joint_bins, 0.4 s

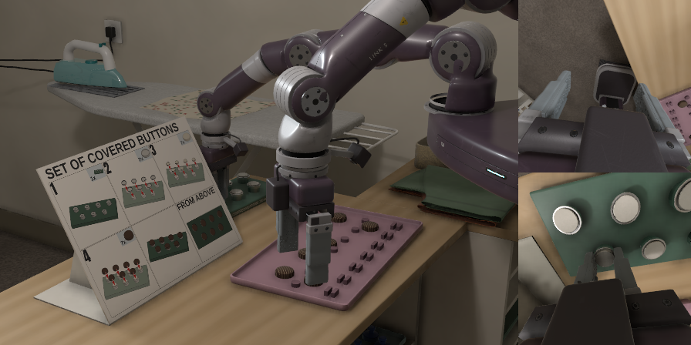R joints 49 88 2 36 0 54 7, 424 -609 831, -1 0 -100, -82 -57 1, 28. L joints 0 32 29 68 0 52 0, 535 190 1040, 0 0 -100, 0 -100 0, 94. Torso joints 798. Base. Camera 910 1104 1503, -31 -89 -33, -95 33 0

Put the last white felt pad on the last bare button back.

129 128 129 128 129 126 127 110 128 128 128 128 128 128 128 255 128 128 128 128
